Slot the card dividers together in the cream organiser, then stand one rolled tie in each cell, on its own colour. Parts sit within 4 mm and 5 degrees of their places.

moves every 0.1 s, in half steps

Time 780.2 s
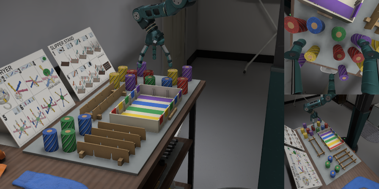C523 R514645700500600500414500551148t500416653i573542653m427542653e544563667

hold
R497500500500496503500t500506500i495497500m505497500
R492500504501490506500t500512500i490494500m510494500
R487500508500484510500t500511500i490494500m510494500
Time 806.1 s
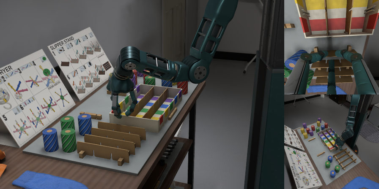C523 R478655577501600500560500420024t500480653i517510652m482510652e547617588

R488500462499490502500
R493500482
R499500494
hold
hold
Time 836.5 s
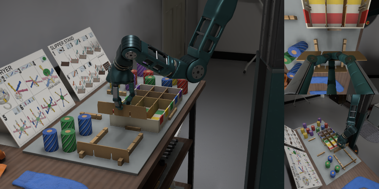C523 R480645576501600498563498422000t500494651i505503651m491505652e545616587

R545512595
R543512596498500499500
R542510598
R544510599
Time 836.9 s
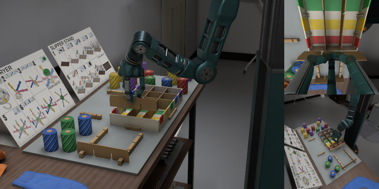C523 R490647597502600496563496422000t500494651i505503651m491505652e556621597

R543510596
R541510590498500499500
R536508579
R528506560
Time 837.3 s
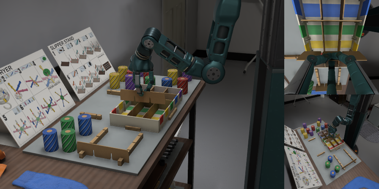C523 R499649616502600495563495422000t500494651i505503651m491505652e566623602

R519504539
R509502519
hold
hold
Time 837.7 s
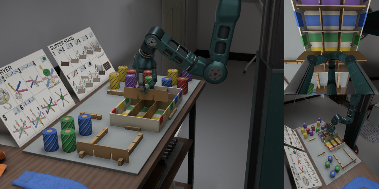C523 R501650622502600495563495422000t500494651i505503651m491505652e568623602

hold
R498504499504500498500
R500508497507500498500
R500510497
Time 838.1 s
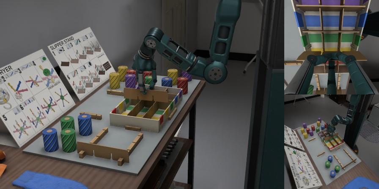C523 R501651622503600498563497422000t500494651i505503651m491505652e568623602

R500512500
R500510500
R500510500
R497510500
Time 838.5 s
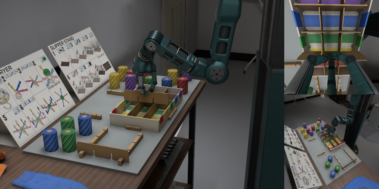C523 R501653621503600499563497422000t500494651i505503651m491505652e570623602

R497508500
R500508500502500504500
R504508498502500507500
hold
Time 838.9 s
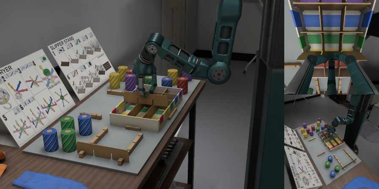C523 R501655621501600500563499422000t500494651i505503651m491505652e572624602

hold
hold
hold
R500504500
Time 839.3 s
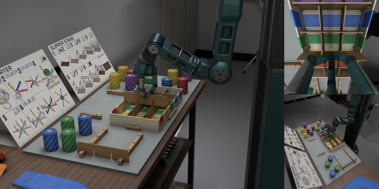C523 R501655621500600500563500422000t500494651i505503651m491505652e573624602

R500510500
R500512500
R500512500i464479462
R500512500
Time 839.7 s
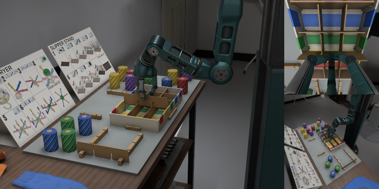C523 R501657621500600500563500422000t500494651i505503651m491505652e573624602

R500514500500502500500
R503514500
R503514500
R503514500
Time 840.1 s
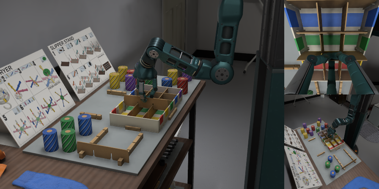C523 R501660621500600500562500422000t500494651i505503651m491505652e574624601

R500514500
R500514500
R500514500
R500516500
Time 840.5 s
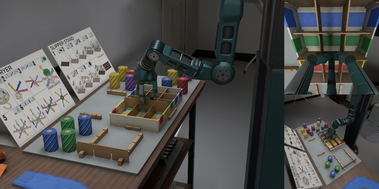C523 R501662621500600500562500422000t500494651i505503651m491505652e575624601

R500514500
R500512500
R503512500
R500512500
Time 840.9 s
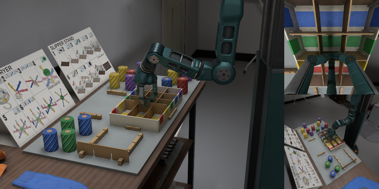C523 R501664621500600500562500422000t500494651i505503651m491505652e576624601

R500514500
R500514500
R500514500
R500514500
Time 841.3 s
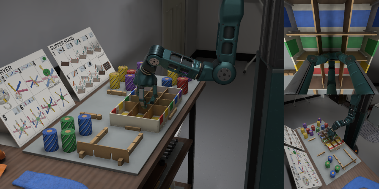C523 R501667621500600500562500422000t500494651i505503651m491505652e576624601

R500518500m538478462
R500522500
R497502500500500500500
hold
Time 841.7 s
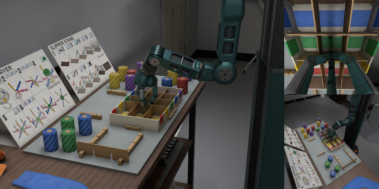C523 R501667621499600500562500422000t500494651i505503651m491505651e576624601

hold
hold
R503502500
hold
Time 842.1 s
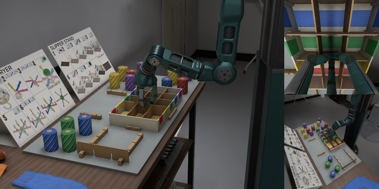C523 R501667621499600500562500422000t500494651i505503651m491505651e576624601

R500502500500500497500
R502502501t500523484i471483473m531482473
Rt500506495i489494491m514492491
Rt500493501i505503500m498501500
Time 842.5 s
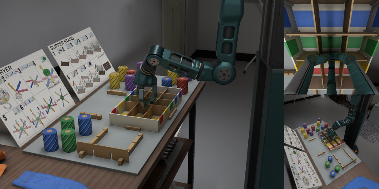C523 R501667621500600500562500422000t500494651i506503651m491505652e576624601

Rt500491502i508504502m495503501
Rt500491502i508505502
R501502498t500493502i508504502m496502501
Rt500498500m499501500
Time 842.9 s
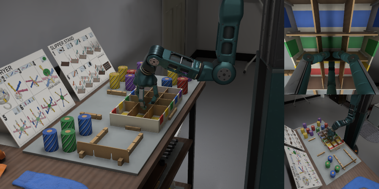C523 R501667621500600500562500422012t500485652i511506651m486508653e576624601

R500498500t500496501i508505502m498501500
R500480500t500494501i511507502m497502500
R503458500t500493501i512507502
R503464500t500497500i507504501
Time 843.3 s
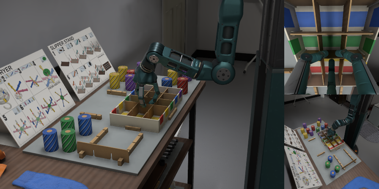C523 R501663621500600500562500422025t500479653i520511653m484509653e575624601

Rt500501500i499499500
Ri496497500
hold
R498498499
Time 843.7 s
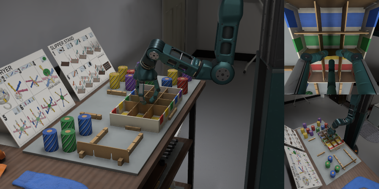C523 R501661621500600500562500422024t500480653i519511653m483510653e575624601

R494490488
R487482473
R477482451
R468484429
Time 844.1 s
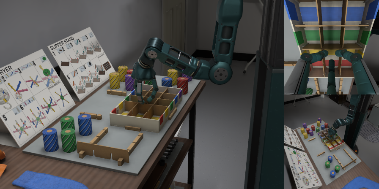C523 R499658615500600500562500422023t500480653i518510653m483510653e571624601

R461490414
R460494409
R459496408
R459498408
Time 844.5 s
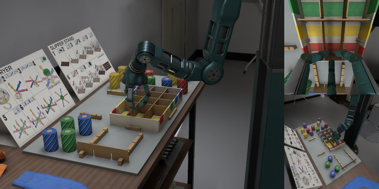C523 R491656599500600500562500422023t500480653i518510653m483510653e561622597

R459500408
R459498408
R457498406500498500500
R459498408
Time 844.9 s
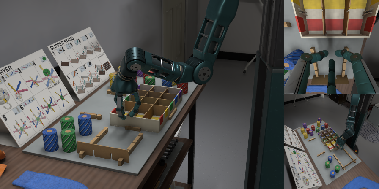C523 R481656576500600500562500422023t500480653i518510653m483510653e549618588

R459498408
R459498408
R460498409
R460498409
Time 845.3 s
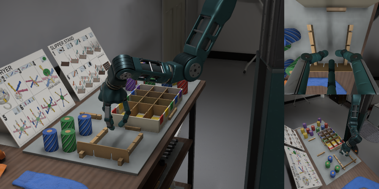C523 R472656555500600501563500422023t500480653i518510653m483510653e537610576

R463498416
R465500422
R474500444
R484498464
